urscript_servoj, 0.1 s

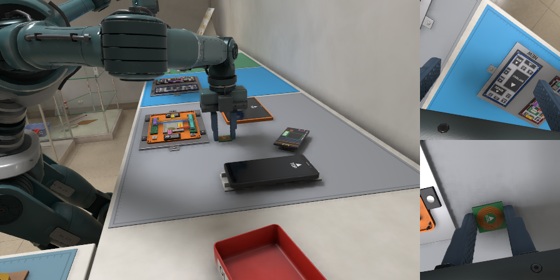R joints 93 64 -102 105 -91 80 -29, 441 -319 864, 0 0 -100, 94 -35 0, 33. L joints 110 34 -83 104 -69 103 -106, 402 111 1078, 0 0 -100, 0 100 0, 110. Torso joints 346. Base. Camera 98 -934 1179, 40 82 -42, 89 -46 -6
servoj([1.6205, 1.1109, -1.7886, 1.8269, -1.5881, 1.3972, -0.5008]) # right
rq_move(179) # right
servoj([1.9124, 0.5917, -1.4521, 1.8211, -1.2119, 1.7913, -1.8533]) # left
rq_move(0) # left
set_torso([0.346])
set_base([0.000, 0.000, 0.0000])

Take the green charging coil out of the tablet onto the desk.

rq_move(144) # right
